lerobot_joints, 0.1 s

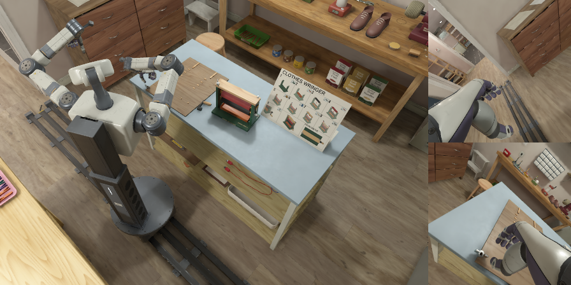R joints 104 -2 -112 86 70 -82 113, 562 76 932, 0 0 -100, 93 -36 0, 32, tips 15 23 124, 21 70 125, 4 70 125, -12 70 122, -27 73 109. L joints 103 69 -80 101 59 -110 81, 525 475 1115, -1 2 -100, -47 -88 -1, 74, tips 15 -2 124, 21 -91 125, 4 -91 125, -12 -91 122, -28 -93 108. Torso joints 659. Base. Camera -733 -769 2293, 56 17 -81, 29 -96 0
{"right_j1.pos": 104.1, "right_j2.pos": -1.7, "right_j3.pos": -111.7, "right_j4.pos": 86.4, "right_j5.pos": 70.4, "right_j6.pos": -81.7, "right_j7.pos": 112.9, "right_grip.pos": 33, "right_thumb_x.pos": 14.9, "right_thumb_y.pos": 23.3, "right_thumb_z.pos": 124.4, "right_index_x.pos": 21.1, "right_index_y.pos": 69.9, "right_index_z.pos": 125.2, "right_middle_x.pos": 4.3, "right_middle_y.pos": 70.3, "right_middle_z.pos": 124.8, "right_ring_x.pos": -12.0, "right_ring_y.pos": 70.1, "right_ring_z.pos": 121.9, "right_little_x.pos": -27.4, "right_little_y.pos": 72.6, "right_little_z.pos": 109.4, "left_j1.pos": 103.2, "left_j2.pos": 69.2, "left_j3.pos": -80.4, "left_j4.pos": 101.0, "left_j5.pos": 58.8, "left_j6.pos": -110.2, "left_j7.pos": 80.6, "left_grip.pos": 77, "left_thumb_x.pos": 14.7, "left_thumb_y.pos": -2.3, "left_thumb_z.pos": 124.2, "left_index_x.pos": 20.6, "left_index_y.pos": -91.1, "left_index_z.pos": 125.1, "left_middle_x.pos": 3.5, "left_middle_y.pos": -91.2, "left_middle_z.pos": 124.9, "left_ring_x.pos": -12.1, "left_ring_y.pos": -91.0, "left_ring_z.pos": 121.8, "left_little_x.pos": -28.1, "left_little_y.pos": -92.6, "left_little_z.pos": 108.1, "t1.pos": 658.7, "forward.pos": 0.0, "left.pos": 0.0, "turn_left.pos": 0.0}

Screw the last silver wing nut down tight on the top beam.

{"right_j1.pos": 99.1, "right_j2.pos": -2.8, "right_j3.pos": -109.4, "right_j4.pos": 84.1, "right_j5.pos": 65.5, "right_j6.pos": -82.8, "right_j7.pos": 111.0, "right_grip.pos": 33, "right_thumb_x.pos": 14.3, "right_thumb_y.pos": 23.4, "right_thumb_z.pos": 124.1, "right_index_x.pos": 21.1, "right_index_y.pos": 70.0, "right_index_z.pos": 125.2, "right_middle_x.pos": 4.4, "right_middle_y.pos": 70.4, "right_middle_z.pos": 124.8, "right_ring_x.pos": -12.0, "right_ring_y.pos": 70.1, "right_ring_z.pos": 122.0, "right_little_x.pos": -27.3, "right_little_y.pos": 72.8, "right_little_z.pos": 109.4, "left_j1.pos": 103.4, "left_j2.pos": 69.1, "left_j3.pos": -80.3, "left_j4.pos": 100.9, "left_j5.pos": 58.9, "left_j6.pos": -110.3, "left_j7.pos": 80.5, "left_grip.pos": 77, "left_thumb_x.pos": 14.9, "left_thumb_y.pos": -2.2, "left_thumb_z.pos": 124.3, "left_index_x.pos": 20.5, "left_index_y.pos": -91.3, "left_index_z.pos": 125.1, "left_middle_x.pos": 3.5, "left_middle_y.pos": -91.4, "left_middle_z.pos": 124.9, "left_ring_x.pos": -12.1, "left_ring_y.pos": -91.1, "left_ring_z.pos": 121.1, "left_little_x.pos": -28.0, "left_little_y.pos": -92.6, "left_little_z.pos": 108.2, "t1.pos": 657.3, "forward.pos": 0.0, "left.pos": 0.0, "turn_left.pos": 0.0}
